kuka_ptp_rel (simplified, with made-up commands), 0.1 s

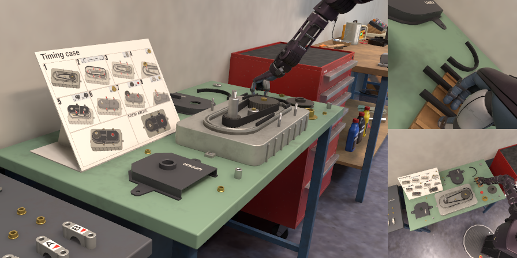R joints 48 66 -113 58 8 -15 129, 373 -570 26, 0 0 -100, 71 -70 0, 18, tips 12 24 105, 20 54 106, 5 55 105, -8 34 56, -18 33 50. Torso joints 882. Base. Camera 1012 963 455, -23 -91 -33, -97 22 7

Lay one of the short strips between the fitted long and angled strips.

PTP_REL {A1 -0.10, A2 -0.13, A3 0.06, A4 -0.22, A5 -0.01, A6 0.08, A7 0.04}
GRIP(6.4)
SET_thumb({thumb_x 0.0, thumb_y 3.1, thumb_z 0.0})
SET_index({index_x 0.0, index_y -3.5, index_z 0.0})
SET_middle({middle_x 0.0, middle_y -2.5, middle_z 0.0})
